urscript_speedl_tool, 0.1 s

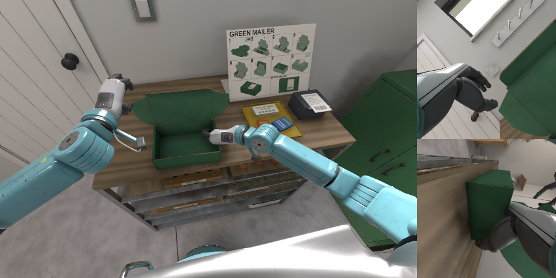R 24 510 424, -20 60 77, -98 -8 -19, 32, tips 15 24 124, 22 70 125, 5 71 125. L -227 304 386, -9 64 76, 0 76 -65, 33, tips 15 -23 125, 21 -71 126, 4 -71 125. Base. Camera 545, 0 79 61, 100 0 0

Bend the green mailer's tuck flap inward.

speedl(in_tool([-0.143, 0.014, -0.099, 0.00, 0.00, 0.00]), a=5) # right
rq_move(166) # right
set_thumb([0.000, 0.000, 0.000]) # right
set_index([0.000, 0.000, 0.000]) # right
set_middle([0.000, 0.000, 0.000]) # right
speedl(in_tool([-0.010, -0.006, -0.005, -0.63, -0.55, 0.53]), a=5) # left
rq_move(165) # left
set_thumb([0.000, 0.000, 0.000]) # left
set_index([0.000, 0.000, 0.000]) # left
set_middle([0.000, 0.000, 0.000]) # left
set_base([0.000, 0.000, 0.00])
